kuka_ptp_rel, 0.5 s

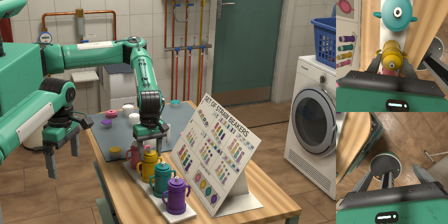R joints 100 68 -80 140 -74 99 -94, 362 -269 269, 0 0 -100, -21 -98 0, 110. L joints 93 26 -102 102 90 -78 -165, 554 62 118, 1 -1 -100, -87 -49 0, 56. Torso joints 644. Base. Camera 737 -1224 873, -8 91 -41, 99 10 2

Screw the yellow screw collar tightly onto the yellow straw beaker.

L: PTP_REL {A1 -0.05, A2 -0.02, A3 0.05, A4 0.01, A5 0.06, A6 0.05, A7 0.06}
L: GRIP(68.8)
